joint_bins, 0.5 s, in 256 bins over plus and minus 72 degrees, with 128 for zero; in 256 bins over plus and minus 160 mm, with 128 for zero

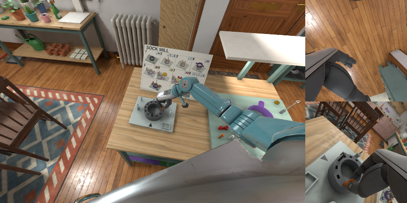R joints 22 30 -25 78 62 -60 -48, 467 -231 878, -1 0 -100, 58 82 0, 1, tips 15 34 124, 16 56 125, 7 44 63. L joints -45 15 -1 66 2 -56 -1, -258 381 718, -95 20 -25, -27 -9 96, 96, tips 15 12 123, 21 -106 124, 4 -106 125. Torso joints 457. Base. Head -21 54. Camera 96 -26 1504, 55 -21 -81, -36 -93 0

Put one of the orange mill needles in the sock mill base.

128 127 128 125 128 129 126 0 127 118 132 126 138 132 128 128 128 128 128 128 128 128 128 128 255 128 128 128 128 128 128 128 128 128 128 128 128 128 128 128
